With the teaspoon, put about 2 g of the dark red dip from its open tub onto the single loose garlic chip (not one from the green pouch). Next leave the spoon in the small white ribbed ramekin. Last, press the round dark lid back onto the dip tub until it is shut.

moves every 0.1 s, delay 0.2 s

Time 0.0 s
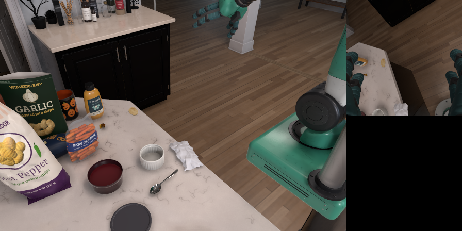C538 R536577483456571555590534528126t518426647i518574647m482574647r482426647e608506393

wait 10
R500503500
R500510500e500509500
R500518500e500518500
R500523500e500522500
R500524500e499521501
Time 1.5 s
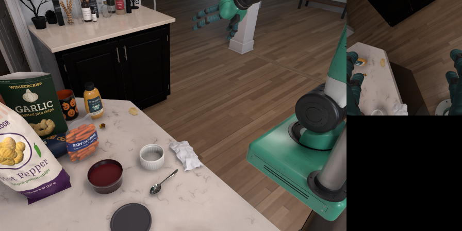C538 R536580483456571555590534528126t518426647i518574647m482574647r482426647e608507394

R500523500e499520501
R500518500e500520499
R500510500e502518498
hold
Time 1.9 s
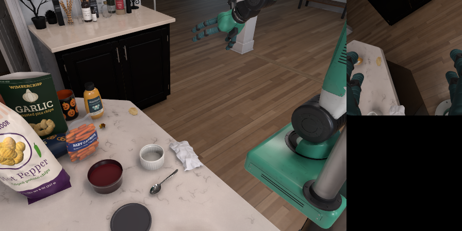C538 R536590483456572555590534528126t518426647i518574647m482574647r482426647e608516394

hold
hold
hold
hold
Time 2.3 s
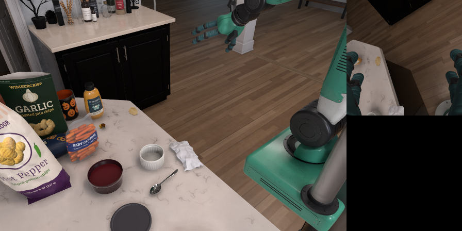C538 R536591483456571555590534528126t518426647i518574647m482574647r482426647e608521393

R498502499501497498500t500512500i500488500m500488500r500512500
R496504497502494496500
R493506495503490494500t500511499i500489499m500489499r500511499
R490508493505486491500t500507499i500490499m500490499r500510499
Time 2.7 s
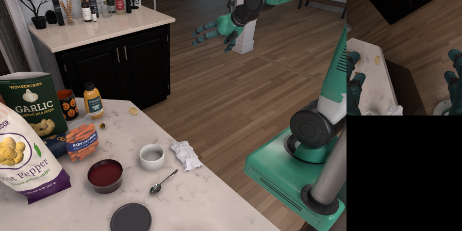C538 R535592483456572554590532531119t518433647i518567647m482567647r482433647e608521393

R486511491506481487500t500506500i500489500m500489500r500511500
R483513489508477485500t500505500i500488500m500488500r500512500
R482514488509474484500t500506500i500495500m500495500r500505500
R482515486509473484500t500507500i500495500m500495500r500505500
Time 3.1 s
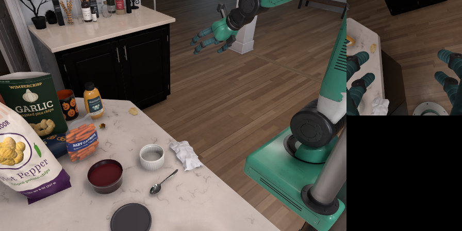C538 R531596479455575549583514554095t518443647i518554647m482554647r482446647e606521396

R482515485509472485500t500508500i500496500m500496500r500504500
R482515484509472485500t500500501i500494500m500494500r500506500
R483515484509472485500t500512500i500476498m500476498r500524498
R484515484509471486500t500503500i500499500m500499500r500501500
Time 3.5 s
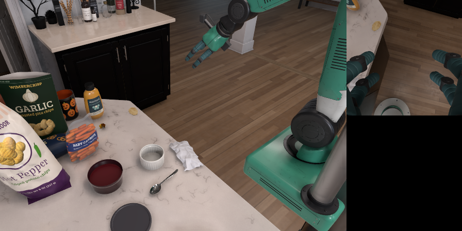C538 R523603473455579542555488583080t518451647i518547647m482547647r482453647e602521400

R484515483509471486500
R485514483509471487500
R485515482509471487500
R486515482508470488500
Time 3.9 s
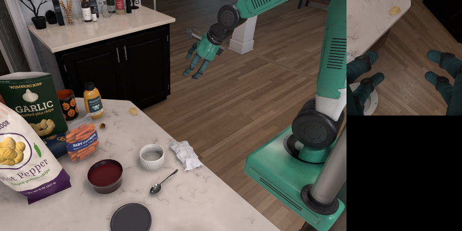C538 R516609465457583534510467594071t518455647i518542647m482542647r482458647e597521403

R487515481508470488500
R487514481509470489500
R488515481509470490500
R489515480508470490500
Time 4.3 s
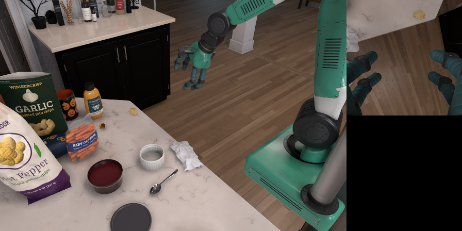C538 R510616457459587526462458582074t518454647i518545647m482545647r482455647e591522406

R490515480508469490500
R490514480508469490500
R490514479508469490500
R490514479508469491500
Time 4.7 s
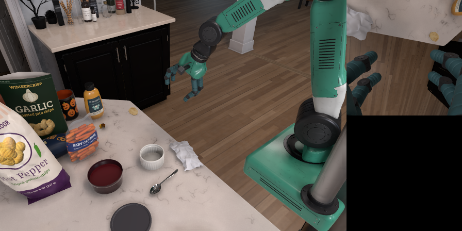C538 R505622448462590519424458549074t518454647i518545647m482545647r482455647e585523407

R492515479507469492500
R493515479507468492500
R494514479507468492500
R494514479506469493500
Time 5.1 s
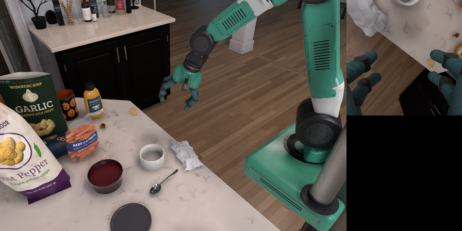C538 R501629439467593514406466504074t518454647i518545647m482545647r482455647e579525407

R494514478506468493500
R495514478506468493500
R496514478506468493500
R497515478505468493500
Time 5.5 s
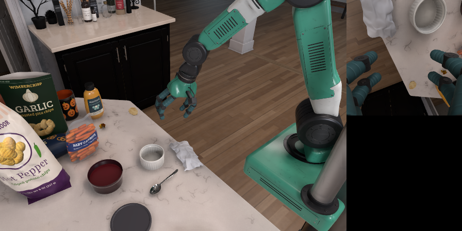C538 R499635429472596509413479456074t518454647i518545647m482545647r482455647e573527407

R498514478505468494500
R498514478505467495500
R499514478504467495500
R499514478504468494500
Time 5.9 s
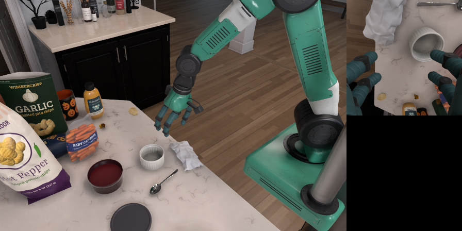C538 R498641419479598505443492418074t518454647i518545647m482545647r482455647e567529405

R500513478504468494500
R501513478503467495500
R502513479503467495500
R502514479503468495500
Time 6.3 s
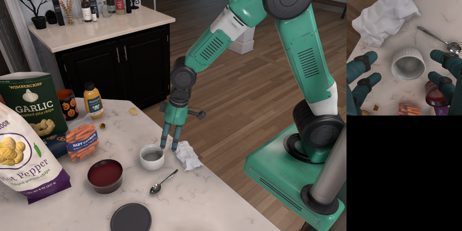C538 R498648410486599502489500401074t518454647i518545647m482545647r482455647e561532402

R503514478502467495500
R504514478501467495500
R504512480501468496500
R504512481501470496500
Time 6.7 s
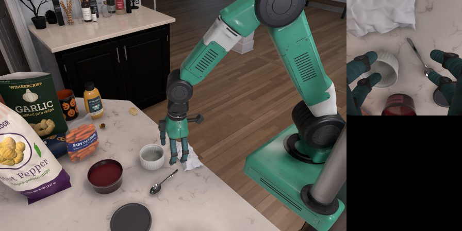C538 R499654400493600500538503407074t518454647i518545647m482545647r482455647e555534398

R504510484501475496500
R503508487501480497500
R502506491500485498500
R502503494500491499500
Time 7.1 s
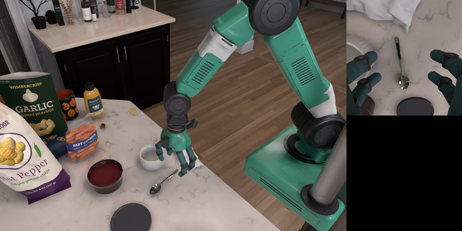C538 R501658392499600500572501431074t518454647i518545647m482545647r482455647e551537394

R501501498500496500500
hold
hold
R500507500
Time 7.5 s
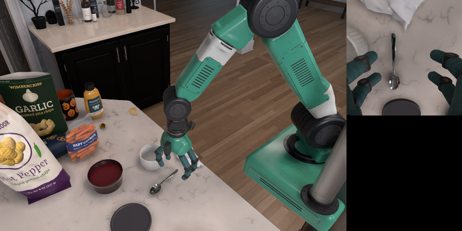C538 R502660390500600500580501440074t518454647i518545647m482545647r482455647e550538393

R501514499
R501522499
R501527499
R502526499
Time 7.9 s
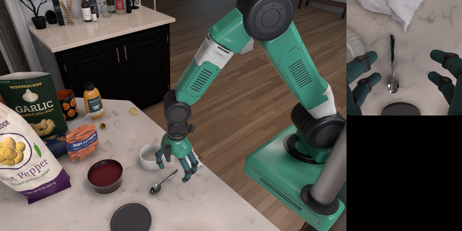C538 R502664390500600500580500440074t518454647i518545647m482545647r482455647e548540393

R502519498
R504512496500502500500
R505507494500505500500
R505504491500510500500
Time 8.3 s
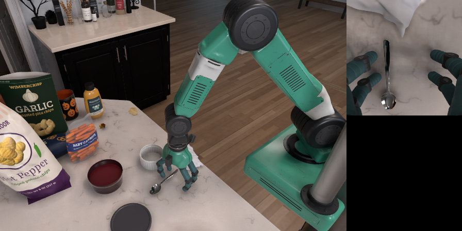C538 R503674389500600500580500440074t518454647i518545647m482545647r482455647e541545392

R505504489500514500500
R505504487500516500500i500503501m500503501
R504504487500517500500
R503504487500517500500i500504501r500504501
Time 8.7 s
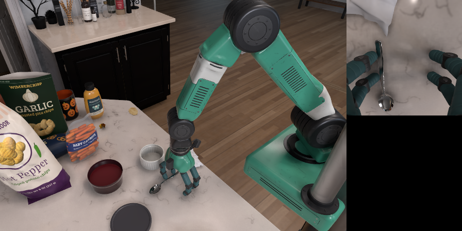C538 R505674386500600500569500428073t518454647i518543646m482544646r482452646e541545390

R502504487500517500500i500505501m500503501
R502504489501513500500
R502504492501509500500i500505500r500506500
R501504495500505500500i500505500m500503500
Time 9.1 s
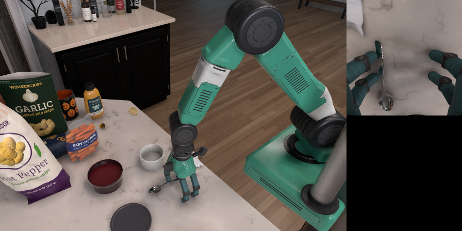C538 R506674381500600499550500413073t518454647i518544647m482545647r482451647e542545387

Ri500505500r500505500
hold
hold
R500504499m500503500
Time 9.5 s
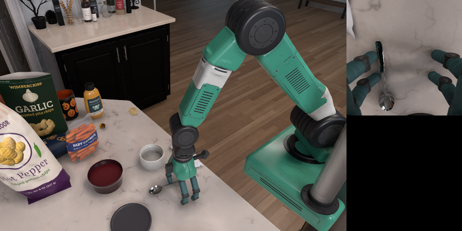C538 R506674379500600499545500411076t518454647i518547646m482545647r482454646e542545385

R500503499t500507494i500489488m500489486r500513486
R500501500t500511488i500488487m500488486
R499496501t500513485i500486486m500487486r500511486
R499490502t500510489i500489492m500489493r500509493
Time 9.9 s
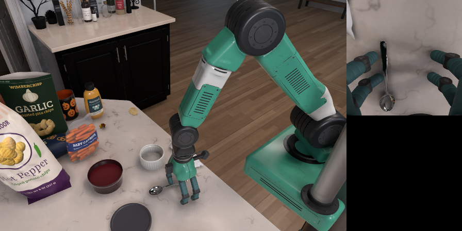C538 R506674379500600500545500411066t518458644i518540642m482539641r482463641e542545385

R499488503t500507494i500489496m500489497r500510497
R499490504500500501500i500490499m500489499r500513499
R498492505499501502500t500503500i500489500m500495500r500507501
R498494507499501502500t500505500i500495500m500495500r500505500
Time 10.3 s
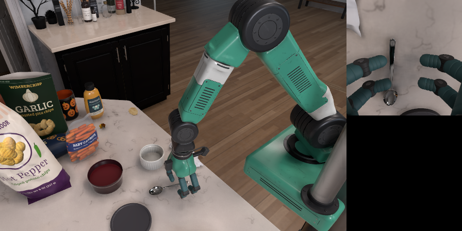C538 R506671380500600500545500411038t518472631i518526631m482525631r482475630e544543386

R498496508499500503500t500507500i500495500m500496500r500503500
R497496508498500504500t500505500m500496500
R497496508498500504500t500504500
R498497509499500503500t500504500
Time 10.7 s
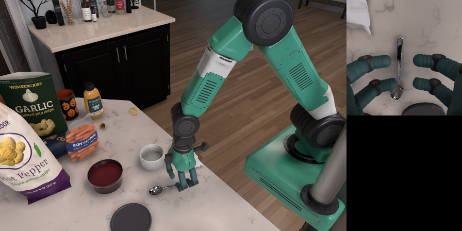C538 R505668383495600498544500410025t518477631i518518631m482519631r482482631e546541389

R497497508499501503500t500500499i500499500m500499500r500501500
R497497507498501504500t500503498i500493497m500493497r500507497
R498497506t500501500i500499500m500499500r500501500
R499498505499500502500t500505499i500495498m500495498r500505498
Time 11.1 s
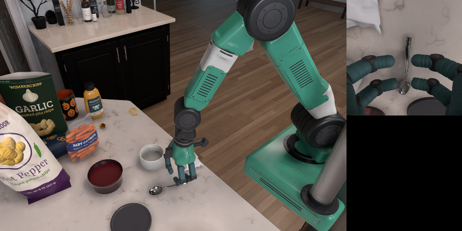C538 R503667386490599496543500410020t518480630i518517631m482517631r482483630e548539392

Rt500501501i500504501m500503501r500496501
R500500501i500503501m500503501r500497501
hold
hold
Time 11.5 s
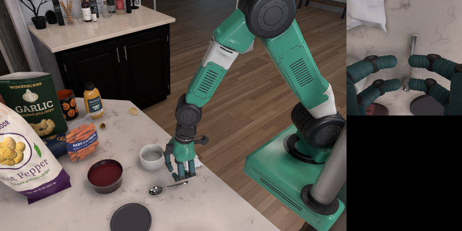C538 R503666388487599494543500410014t518484630i518514630m482514629r482486629e549539393

R501504498500501500500t500498500i500503500m500503500r500497500
R502508496500502500500
R503514494500504500500m500502500r500498500
R503517493500505500500
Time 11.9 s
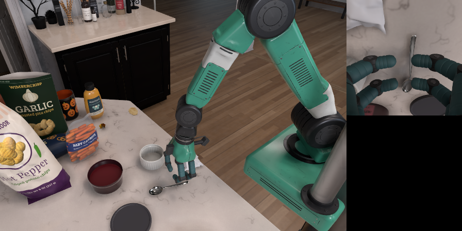C538 R503667388487599494542500409019t518482630i518518630m482518630r482482630e549539393

R503517494500504500500
R502514496500502500500
R501512499500501500500
R500510500
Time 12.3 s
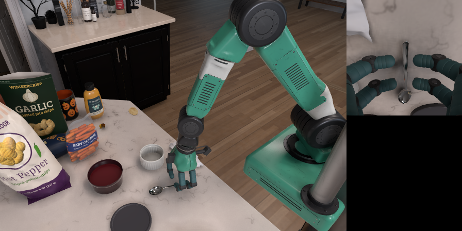C538 R504674385487599495537500407022t518481630i518519630m482519630r482481630e544542391

R500508500
R500505500
R499502500
Rt500500501i500500501
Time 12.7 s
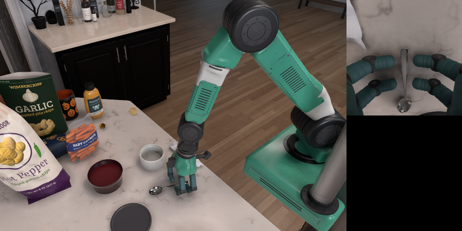C538 R505678385487599495536500407021t518481630i518519630m482519630r482481630e541545390

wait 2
Rt500504501i500496501m500495500r500504500
hold
Rt500504501i500496501r500505500
Rt500503501i500496501m500495500r500505500
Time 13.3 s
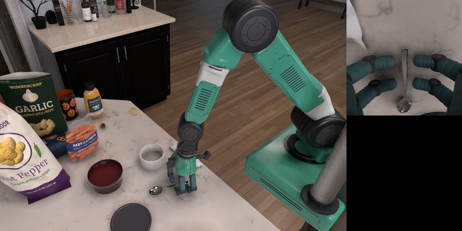C538 R504678385487599495536500407021t518482630i518519630m482519630r482481630e541545390

Ri500496501m500495500r500504500
Rt500502501i500496501r500505501
Rt500503501i500496501m500495500r500505500
Ri500496501m500495500r500505500
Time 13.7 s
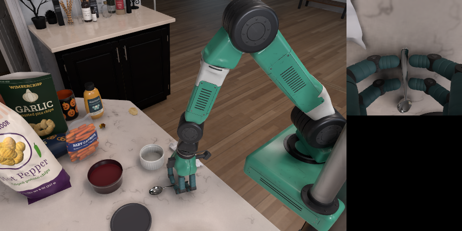C538 R504678385487599495537500407010t518487630i518513630m482512630r482488630e541545390

Rt500503501i500496501r500505500
Rt500499500i500499500m500499499r500501499
Rt500501499i500497498m500496497r500505497
Rt500502498i500495497m500494496r500506496
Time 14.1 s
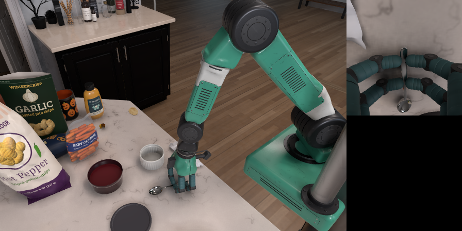C538 R504677385487599495537500407004t518490630i518510631m482509631r482491631e541545390

R500502500t500502499m500495497
Ri500496498
Rr500505497
hold
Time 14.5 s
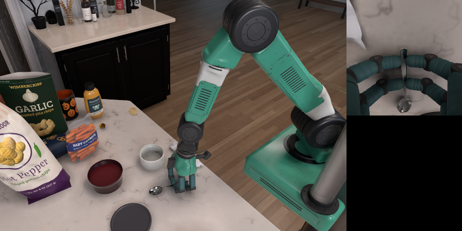C538 R504678385487599495536500407004t518490630i518510630m482509630r482491630e541545390

hold
R500500500
R500498500
R500494500
R500490500
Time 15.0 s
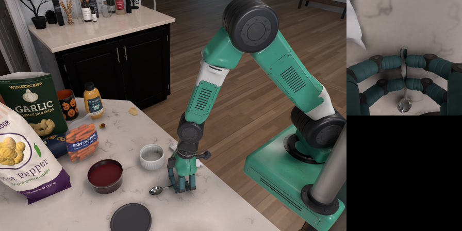C538 R504678385487599495536500407004t518490630i518509630m482509630r482492630e541545390

R500486500
R498482499r500503499
R493477498499503500500
R485474497498507499500
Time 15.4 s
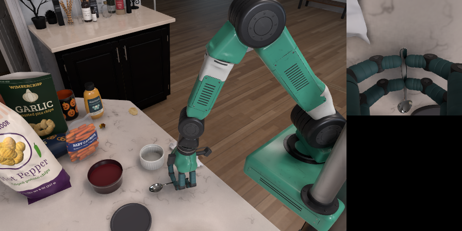C538 R504673385487599495537500407004t518490630i518509630m482508630r482492630e544543391

R471476495497514497500
R458479492495520495500
R451481490494524493500
R450482490495526492500
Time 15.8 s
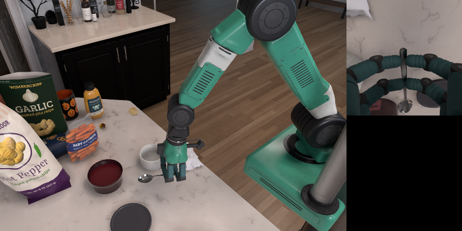C538 R495662383489599493522496402004t518490630i518509630m482508630r482492630e548539391

R453484490496527492500
R457487490496528491500
R463490491497527489500
R468494492498526488500
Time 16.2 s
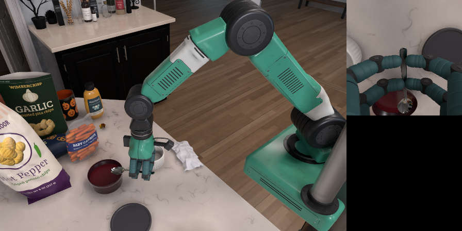C538 R474654378498599489481489402004t518490630i518509630m482508630r482492630e539547390

R474497493499525487500
R480500494500523487500i500495497m500495497r500503500
R487501496500517491500
R492501498501511494500
